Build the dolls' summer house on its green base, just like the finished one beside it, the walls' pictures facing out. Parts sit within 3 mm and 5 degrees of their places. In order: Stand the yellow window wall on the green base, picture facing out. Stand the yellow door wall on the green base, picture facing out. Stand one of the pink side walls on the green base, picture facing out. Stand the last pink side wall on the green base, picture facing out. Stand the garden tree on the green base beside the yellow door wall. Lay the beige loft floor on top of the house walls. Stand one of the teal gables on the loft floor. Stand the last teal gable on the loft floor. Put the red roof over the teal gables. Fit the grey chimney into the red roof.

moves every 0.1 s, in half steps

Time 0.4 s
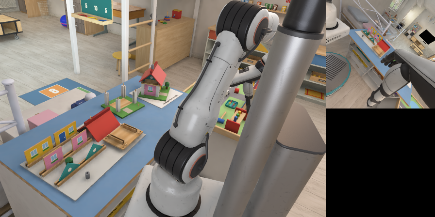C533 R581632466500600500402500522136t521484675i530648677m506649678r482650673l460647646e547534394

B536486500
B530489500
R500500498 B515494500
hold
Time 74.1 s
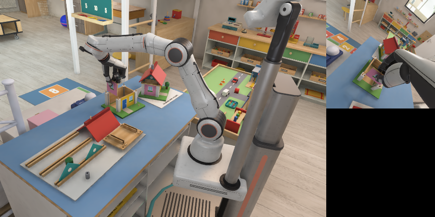C533 R439661554496600503556500583000t523559676i531581677m506579675r486557594l469556584e523584484

R504508500502498502500
R502508502502498504500
R502508500
R504508500
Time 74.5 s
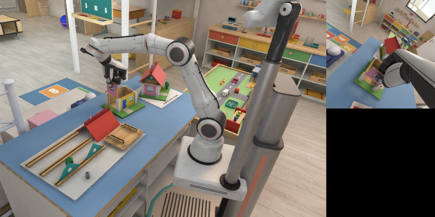C533 R439663554494600503555501584000t523559676i531581677m506579675r486557594l469556584e524583484

R502506500
R502506500
R502504500
hold
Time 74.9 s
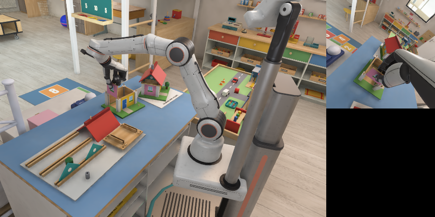C533 R439665554494600503555501584000t523559676i531581677m506579675r486557594l469556584e524583484

R502502498
hold
R504502498
hold
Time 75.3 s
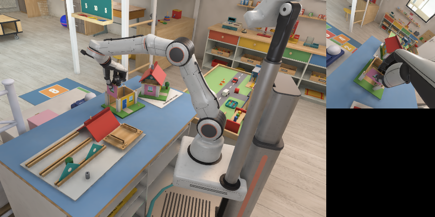C533 R439666554494600503555501584000t523559676i531581677m506579675r486557594l469556584e524583484

R502500500498500498500
R498500502496500496500
R498502504496500494500
R498502502496500496500
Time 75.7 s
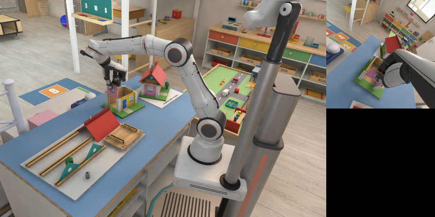C533 R439666554497600501555501584000t523559676i531581677m506579675r486557594l469556584e522585485

R500502502498500498500
R502504500
R502502500
hold
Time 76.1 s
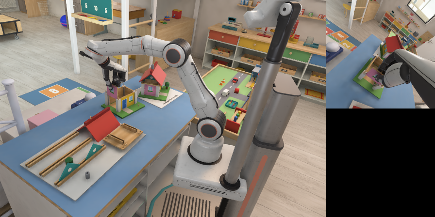C533 R439667555498600500555501584000t523559676i531581677m506579675r486557594l469556584e521586486

R502498500
hold
hold
R502504500
R502516500
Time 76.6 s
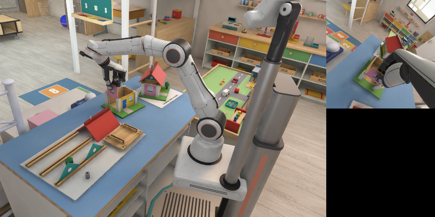C533 R439668555498600500555501584000t523559676i531581677m506579675r486557594l469556584e521586486

R502532500
R502546498
R502554498
R502554500
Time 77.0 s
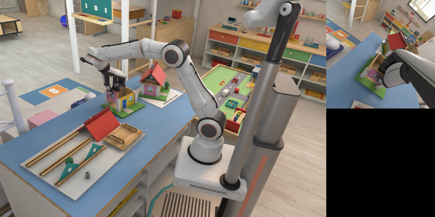C533 R439677555498600500555501584000t523559676i531581677m506579675r486557594l469556584e519587486

R502548500
R502538500
R504524498
R502510500
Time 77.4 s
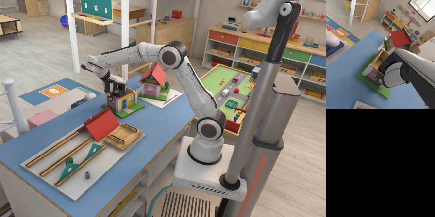C533 R439686555498600500555501583000t523559676i531581677m506579675r486557594l469556584e517589487

R502502500
hold
hold
Rt499504499i499493498m500494498
